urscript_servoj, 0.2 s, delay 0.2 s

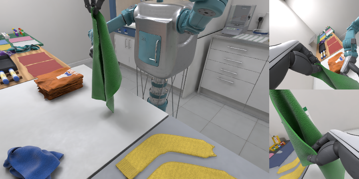R joints 68 26 -70 105 53 -30 91, 483 109 1097, -22 90 -37, 97 23 0, 2, tips 15 36 124, 22 53 126, 4 53 126. L joints -55 137 87 77 142 -62 -38, 529 124 1311, 11 -36 -93, -28 88 -38, 0, tips 16 -36 125, 22 -50 126, 4 -48 125. Torso joints 330. Base. Camera 795 713 1364, -51 -67 -54, -79 61 0
servoj([1.1946, 0.4540, -1.2207, 1.8268, 0.9299, -0.5275, 1.5836]) # right
rq_move(249) # right
set_thumb([0.015, 0.036, 0.124]) # right
set_index([0.022, 0.053, 0.126]) # right
set_middle([0.004, 0.053, 0.126]) # right
servoj([-0.9514, 2.3930, 1.5116, 1.3490, 2.4841, -1.0734, -0.6587]) # left
rq_move(255) # left
set_thumb([0.016, -0.036, 0.125]) # left
set_index([0.022, -0.050, 0.126]) # left
set_middle([0.004, -0.048, 0.125]) # left
set_torso([0.330])
set_base([0.000, 0.000, 0.0000])

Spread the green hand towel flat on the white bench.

servoj([1.1972, 0.4501, -1.2226, 1.8198, 0.9332, -0.5257, 1.5803]) # right
rq_move(255) # right
set_thumb([0.015, 0.039, 0.124]) # right
set_index([0.021, 0.049, 0.125]) # right
set_middle([0.004, 0.050, 0.125]) # right
set_thumb([0.016, -0.050, 0.120]) # left
set_index([0.021, -0.040, 0.121]) # left
set_middle([0.004, -0.046, 0.124]) # left
